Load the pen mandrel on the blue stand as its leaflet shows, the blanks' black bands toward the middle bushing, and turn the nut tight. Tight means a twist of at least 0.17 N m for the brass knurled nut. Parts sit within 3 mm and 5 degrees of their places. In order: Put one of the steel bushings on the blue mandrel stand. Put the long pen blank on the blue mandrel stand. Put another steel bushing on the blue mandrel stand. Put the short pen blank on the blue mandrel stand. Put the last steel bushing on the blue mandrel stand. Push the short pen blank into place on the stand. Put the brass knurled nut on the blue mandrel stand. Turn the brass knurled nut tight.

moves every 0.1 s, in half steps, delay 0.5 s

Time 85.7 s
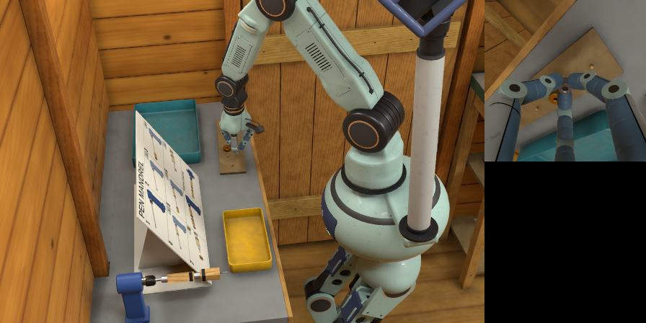C539 R490786627503599510408507461008t500488646i510506646m488506646e520647590

R497492407516430488500
R497494409517432489500i485492491m517492490
R497496409519434491500
R497496407523434492500
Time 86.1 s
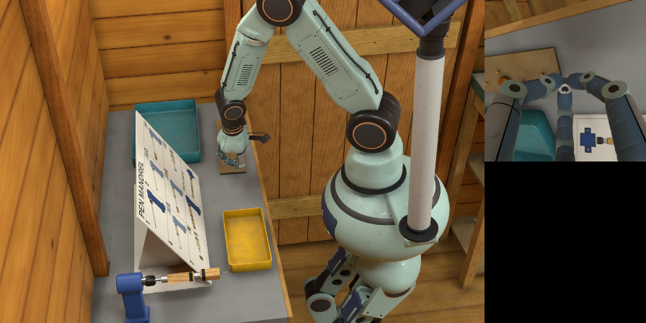C539 R489784604502597524446521418008t500489646i510506646m488506646e520643575

R499496408524436494500
R499496408528436495500
R500498407531436498500
R500496407532438502500
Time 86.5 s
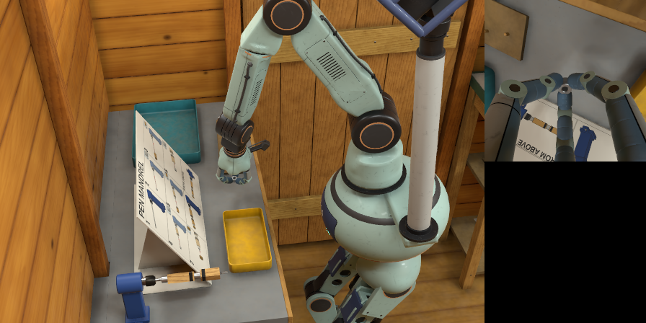C539 R488782584495594535496535406008t500489646i510506646m488507646e521641561

R501496408535438505500
R504496408535438508500
R506494410535440511500
R508494413536442515500
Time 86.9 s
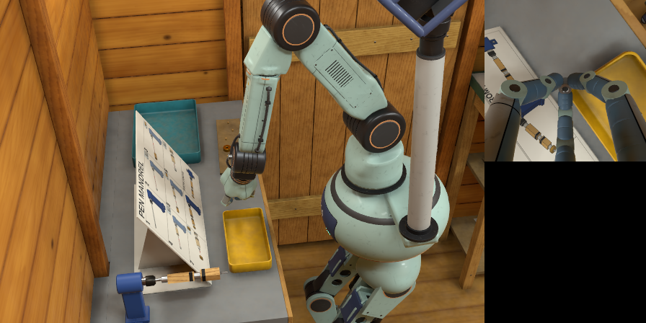C539 R487780563479586546541551424008t500489646i510506646m488507646e522643544

R511492413538440520500
R514490416538442522500
R517490416536444524500
R518488417534444528500
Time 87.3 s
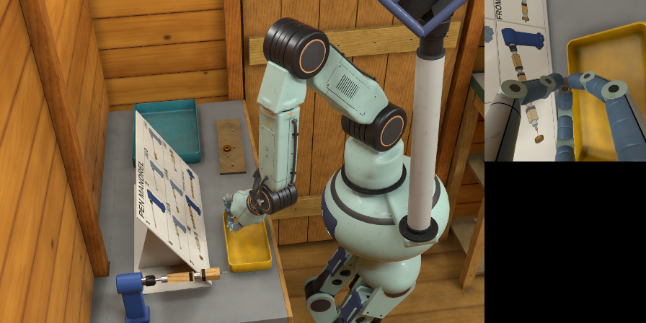C539 R486779546457574552564566460008t500489646i510506646m488507646e525648524

R521486417534444531500
R524486417533446535500
R525486419530448535500
R521488428526454533500
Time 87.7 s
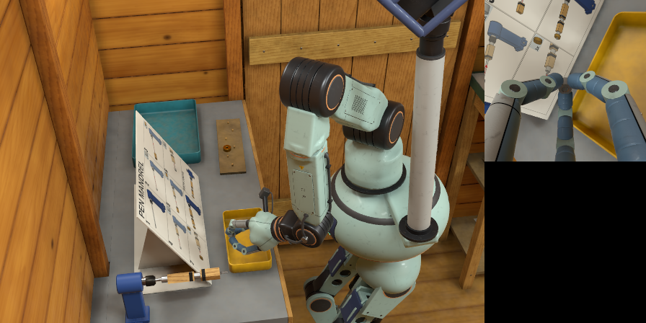C539 R488777523424550541560579516008t500489646i510506646m488507646e532659503

R513490444519466529500
R497494465512478519500
R484496483507488510500
R486498497t499511494i485493491m517490489
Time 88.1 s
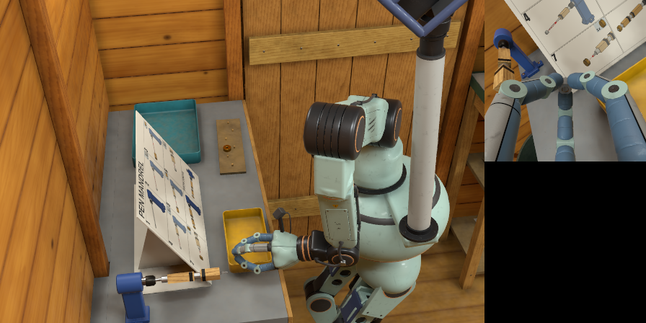C539 R492773504404523515527579555008t500489646i510506646m488507646e541673487

hold
hold
hold
hold
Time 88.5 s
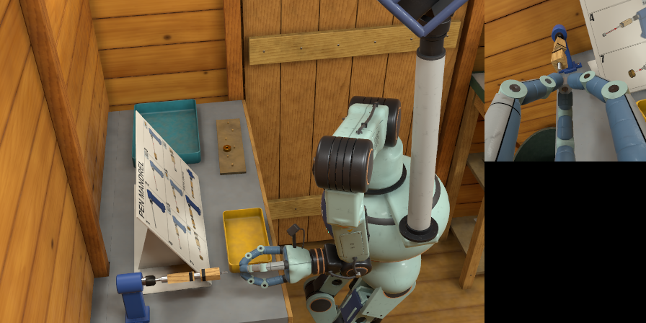C539 R495770490401503490495572569008t500489646i510506646m488507646e544684480

hold
hold
hold
hold
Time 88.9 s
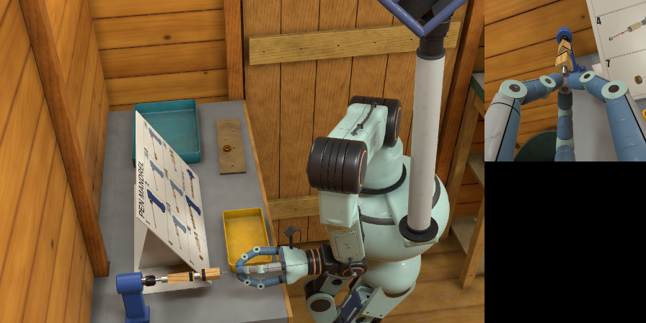C539 R494770490401501488492571570008t500489646i510506646m488507646e541685480

hold
hold
hold
hold
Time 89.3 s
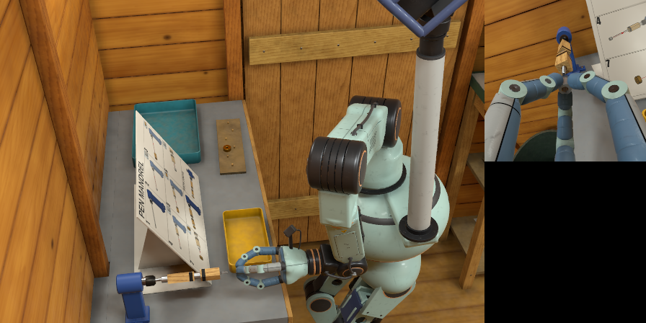C539 R494770490401501488492571570008t500489646i510506646m488507646e541685480

hold
hold
R496500498499500501500
R492500497
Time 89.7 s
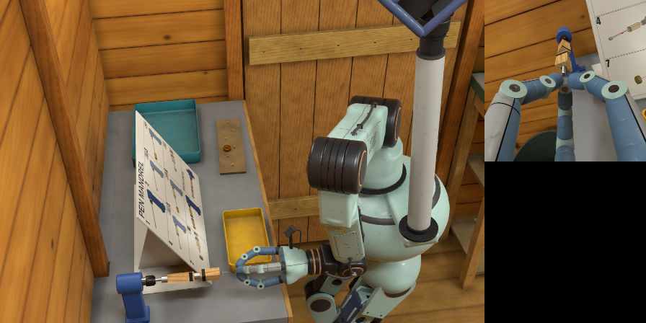C539 R494770490401501488493571570008t500489646i510506646m488507646e541685480

R489500497
R489500497501500501500t499511495m518491489
R487500498t499511495
R489500500t499511495
